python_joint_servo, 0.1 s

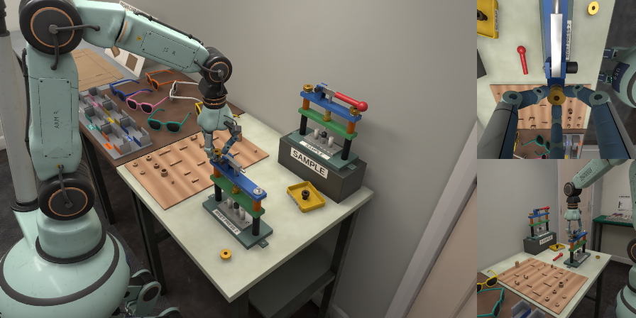R joints 13 -5 115 3 59 -164, 346 -75 199, 0 0 -100, -86 50 0, 26, tips 0 -20 146, 18 10 146, -19 11 146. Torso joints 192. Base. Camera -127 -754 813, 50 61 -61, 78 -63 0
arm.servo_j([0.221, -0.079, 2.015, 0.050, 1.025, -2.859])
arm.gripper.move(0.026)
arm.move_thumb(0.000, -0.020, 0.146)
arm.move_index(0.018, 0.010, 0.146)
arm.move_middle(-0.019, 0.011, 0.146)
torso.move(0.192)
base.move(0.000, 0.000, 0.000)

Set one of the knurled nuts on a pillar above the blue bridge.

arm.servo_j([0.221, -0.075, 2.020, 0.051, 1.016, -2.860])
arm.gripper.move(0.011)
arm.move_thumb(0.000, -0.012, 0.142)
arm.move_index(0.008, 0.004, 0.141)
arm.move_middle(-0.008, 0.005, 0.141)
